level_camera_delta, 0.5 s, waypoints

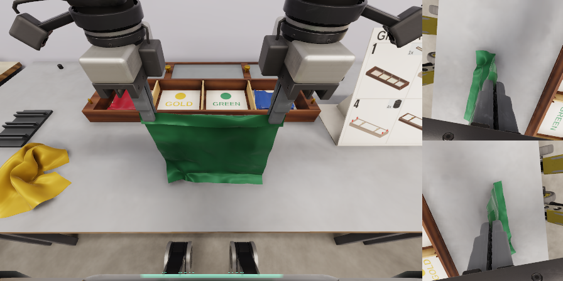R 107 190 203, 0 100 0, 0 0 -100, 2. L -110 200 218, 0 100 0, 0 0 100, 2. Base. Head 0 52. Camera 408, 0 79 61, 100 0 0

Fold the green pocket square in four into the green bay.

R500528539500500500502 L500533539500500500499 B500500500
